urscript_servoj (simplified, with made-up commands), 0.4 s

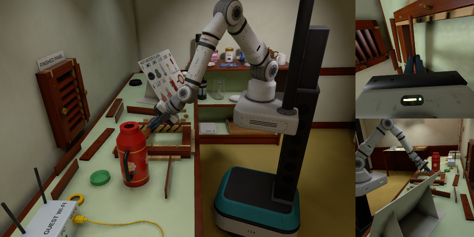R joints -58 40 111 -110 29 51, 483 476 882, 69 24 -68, -64 -22 -73, 6. Torso joints 484. Base. Camera -11 1323 1401, 35 -82 -44, -92 -38 -3
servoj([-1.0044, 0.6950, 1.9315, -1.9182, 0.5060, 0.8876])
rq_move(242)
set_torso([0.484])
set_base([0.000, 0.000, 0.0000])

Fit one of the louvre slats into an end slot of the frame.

servoj([-0.9860, 0.7375, 1.8862, -1.9488, 0.5023, 0.9022])
rq_move(255)
